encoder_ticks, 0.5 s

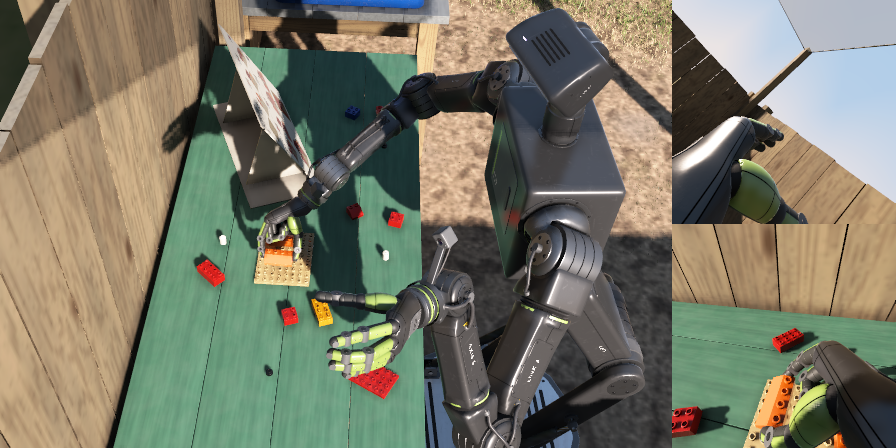R joints 37 45 -63 91 34 -28 77, 535 -138 63, 9 60 -79, 99 -15 0, 39, tips 15 10 125, 15 82 125, 6 45 63, -10 42 56, -22 41 51. L joints 29 42 15 138 -14 -76 105, 434 445 622, 98 9 16, 14 -92 -35, 96, tips 15 12 123, 21 -106 124, 4 -106 125, -13 -107 122, -28 -104 102. Torso joints 455. Base. Camera 457 1074 1512, -3 -67 -74, -100 3 2
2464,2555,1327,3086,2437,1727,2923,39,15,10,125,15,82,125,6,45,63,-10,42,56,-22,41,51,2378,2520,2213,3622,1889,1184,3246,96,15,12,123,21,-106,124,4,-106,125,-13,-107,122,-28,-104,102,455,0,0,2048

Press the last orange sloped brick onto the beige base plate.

2503,2552,1272,3041,2518,1778,2850,23,16,36,121,17,55,121,6,45,63,-10,42,56,-21,41,51,2378,2521,2214,3623,1890,1184,3246,96,15,12,123,21,-106,124,4,-106,125,-13,-107,122,-28,-104,102,455,0,0,2048
